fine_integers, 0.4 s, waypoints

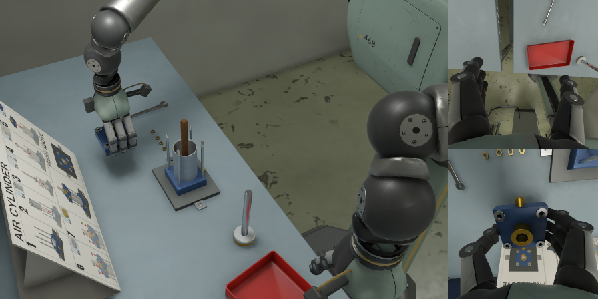R 640 -298 98, 0 0 -100, 0 100 0, 72, tips 0 -47 145, 23 43 146, 0 43 146, -23 43 146. L 536 401 341, 0 0 -100, 0 -100 0, 126, tips 0 76 145, 23 -74 147, 0 -74 147, -23 -74 147. Base. Camera 866 606 996, -35 -60 -72, -88 47 4
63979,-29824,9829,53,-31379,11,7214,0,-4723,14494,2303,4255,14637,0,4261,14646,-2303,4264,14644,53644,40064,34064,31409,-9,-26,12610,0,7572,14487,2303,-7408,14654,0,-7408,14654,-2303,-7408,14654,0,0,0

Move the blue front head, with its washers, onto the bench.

63933,-29839,5777,194,-31384,-17,5734,0,-2164,14110,2303,2706,14453,0,2818,14469,-2303,2821,14467,53620,40053,34074,31410,-7,-14,12610,0,7572,14487,2303,-7408,14654,0,-7408,14654,-2303,-7408,14654,-8,-9,0
